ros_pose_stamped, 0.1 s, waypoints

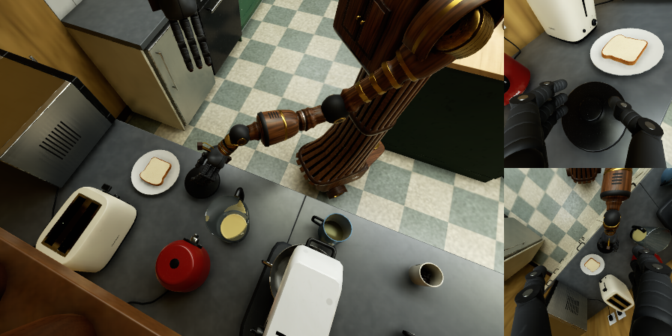R 685 8 536, 0 0 -100, 0 100 0, 126, tips 0 -75 145, 23 74 147, 0 74 147, -23 74 147. L 813 135 91, 81 6 -59, -14 -95 -29, 63, tips 0 41 145, 23 -40 147, 0 -39 147, -23 -39 147. Camera 708 591 974, -10 -41 -91, -94 35 -6
right_pose: {position: {x: 0.6845, y: 0.0077, z: 0.5361}, orientation: {x: 0.000, y: -1.000, z: 0.000, w: 0.000}}
right_gripper: {position: 0.1261}
right_thumb: {thumb_x: 0.0000, thumb_y: -0.0753, thumb_z: 0.1451}
right_index: {index_x: 0.0230, index_y: 0.0736, index_z: 0.1467}
right_middle: {middle_x: 0.0000, middle_y: 0.0736, middle_z: 0.1467}
right_ring: {ring_x: -0.0230, ring_y: 0.0736, ring_z: 0.1467}
left_pose: {position: {x: 0.8134, y: 0.1346, z: 0.0911}, orientation: {x: -0.881, y: 0.131, z: -0.444, w: 0.100}}
left_gripper: {position: 0.0627}
left_thumb: {thumb_x: 0.0000, thumb_y: 0.0411, thumb_z: 0.1450}
left_index: {index_x: 0.0230, index_y: -0.0397, index_z: 0.1467}
left_middle: {middle_x: 0.0000, middle_y: -0.0393, middle_z: 0.1468}
left_ring: {ring_x: -0.0230, ring_y: -0.0393, ring_z: 0.1466}

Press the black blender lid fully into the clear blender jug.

right_pose: {position: {x: 0.6848, y: 0.0079, z: 0.5361}, orientation: {x: 0.000, y: -1.000, z: 0.000, w: 0.000}}
left_pose: {position: {x: 0.8136, y: 0.1352, z: 0.0907}, orientation: {x: -0.882, y: 0.130, z: -0.442, w: 0.097}}
left_gripper: {position: 0.0632}
left_thumb: {thumb_x: 0.0000, thumb_y: 0.0416, thumb_z: 0.1452}
left_index: {index_x: 0.0230, index_y: -0.0400, index_z: 0.1467}
left_middle: {middle_x: 0.0000, middle_y: -0.0397, middle_z: 0.1468}
left_ring: {ring_x: -0.0230, ring_y: -0.0392, ring_z: 0.1466}
